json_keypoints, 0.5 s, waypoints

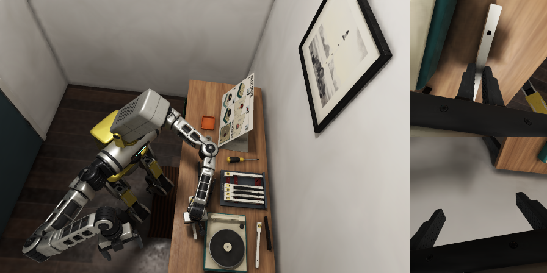R 358 -343 315, 40 -15 -91, 53 84 9, 110. L 475 -38 39, 0 -1 -100, -70 -71 0, 12. Base. Camera 581 -343 1404, -23 47 -85, 80 59 11
{"right": {"points": [310.1, -324.4, 423.6, 323.3, -397.7, 309.3, 391.9, -287.9, 320.6]}, "left": {"points": [474.5, -36.9, 158.6, 463.3, -49.0, 38.7, 485.8, -26.2, 38.6]}, "base": [0.0, 0.0, 0.000]}

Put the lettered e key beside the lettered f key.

{"right": {"points": [309.9, -324.3, 423.8, 323.1, -397.7, 309.5, 391.7, -287.8, 320.8]}, "left": {"points": [479.1, 30.7, 261.9, 478.5, 19.8, 142.0, 489.6, 36.9, 142.1]}}
